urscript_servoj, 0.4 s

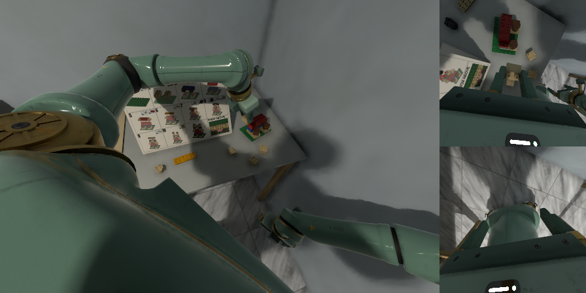R joints 80 10 -135 97 -138 57 -87, 322 -70 635, 0 0 -100, 0 -100 0, 110. L joints 79 55 -73 115 96 -94 66, 517 232 935, 33 -12 -94, -34 -94 0, 30. Torso joints 289. Base. Head 40 54. Camera 142 47 1314, 44 37 -81, 64 -77 0
servoj([1.3943, 0.1668, -2.3550, 1.6967, -2.4152, 0.9929, -1.5123]) # right
rq_move(0) # right
servoj([1.3862, 0.9683, -1.2682, 2.0058, 1.6768, -1.6464, 1.1541]) # left
rq_move(185) # left
set_torso([0.289])
set_base([0.000, 0.000, 0.0000])
set_head([0.6993, 0.9510])

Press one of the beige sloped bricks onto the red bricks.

servoj([1.3783, 0.7481, -1.2512, 1.6019, 1.6005, -1.5740, 0.9765]) # left
rq_move(207) # left
set_base([0.000, 0.000, 0.0001])
set_head([0.6981, 0.9513])
